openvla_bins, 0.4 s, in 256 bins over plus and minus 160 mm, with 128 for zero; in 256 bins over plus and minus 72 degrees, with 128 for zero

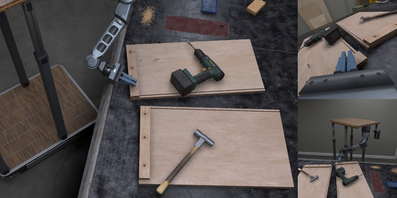R -74 -80 2026, 89 44 15, -34 84 -41, 7. Camera 1728, 4 -55 -84

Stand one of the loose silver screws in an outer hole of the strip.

127 128 130 128 128 128 12
